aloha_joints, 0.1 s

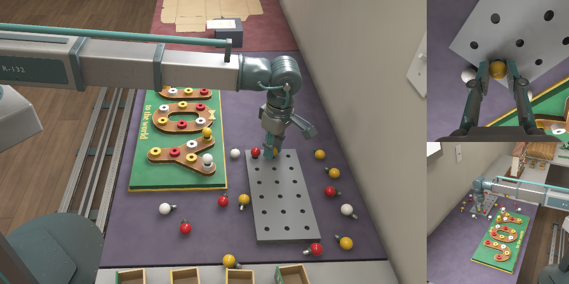R joints 50 86 146 146 0 -86 42, 535 -574 805, 0 0 -100, -100 3 0, 25. Torso joints 593. Base. Camera -62 -899 1457, 54 49 -69, 67 -74 0
[0.869, 1.504, 0.146, 0.146, 0.000, -1.502, 0.734, 0.26, 0.593, 0.000, 0.000, 0.000]

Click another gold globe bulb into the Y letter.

[0.869, 1.526, 0.146, 0.146, 0.000, -1.524, 0.734, 0.00, 0.593, 0.000, 0.000, 0.000]
